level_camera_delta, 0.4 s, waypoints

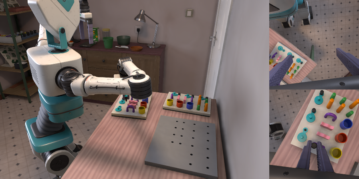R -52 625 1145, -2 94 34, 100 -1 6, 16. L -304 341 1386, 0 100 0, -56 0 83, 128. Camera 1555, 0 45 89, 100 0 0

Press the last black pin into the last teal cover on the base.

R457534556501498500485 L500500500500500500500
